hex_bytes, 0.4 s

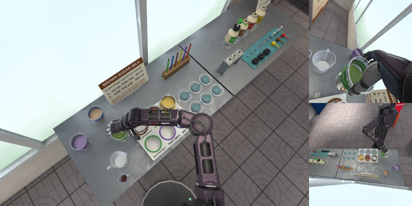R -159 883 199, -1 100 0, -99 -1 -13, 81, tips 9 -7 104, 18 98 100, 3 89 104, -13 85 101, -24 95 80. Base. Camera 1186, 2 93 38, 100 -2 0

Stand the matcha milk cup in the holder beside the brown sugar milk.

8DF52D7938007FC4981B2800800800800800800800800800800800800800800800800800800
